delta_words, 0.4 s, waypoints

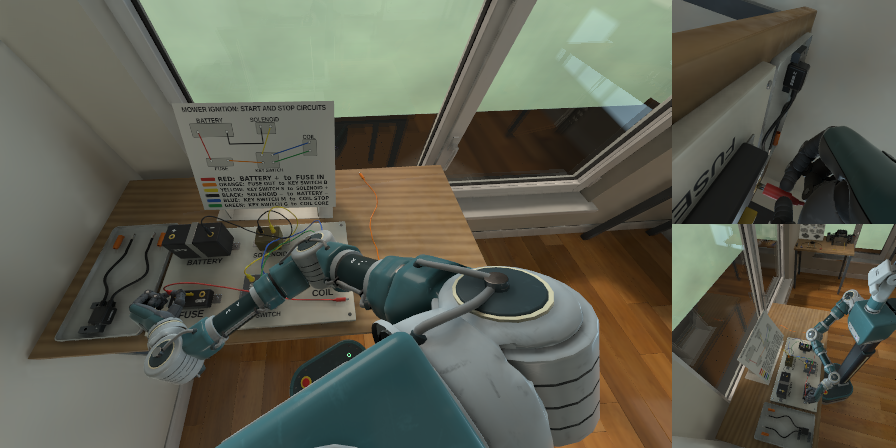R -422 576 165, -14 39 91, -98 4 -17, 0, tips 16 36 106, 19 56 109, 7 45 63, -11 43 56, -22 42 51. Base. Head -29 57. Camera 646, 0 84 54, 100 0 0

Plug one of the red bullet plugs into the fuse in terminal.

R right 2 down 9 tipnear 2 tipleft 3t504519488i504481485m500501499r500500499l500500499 B500500500 E501500
